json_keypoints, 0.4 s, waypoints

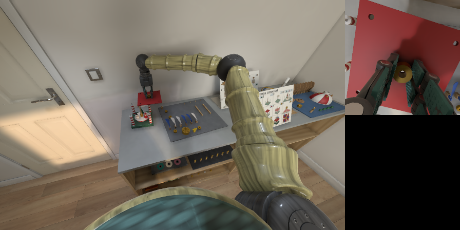R 864 -121 1026, -1 -1 -100, -18 -98 1, 25. Base. Head -21 42. Camera 129 -30 1488, 69 -26 -68, -35 -94 0
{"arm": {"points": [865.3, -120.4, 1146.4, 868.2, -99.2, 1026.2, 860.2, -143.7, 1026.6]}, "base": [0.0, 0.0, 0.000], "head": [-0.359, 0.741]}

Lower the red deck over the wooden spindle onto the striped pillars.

{"arm": {"points": [857.9, -42.0, 1145.6, 861.7, -23.2, 1025.7, 855.1, -59.9, 1025.5]}}
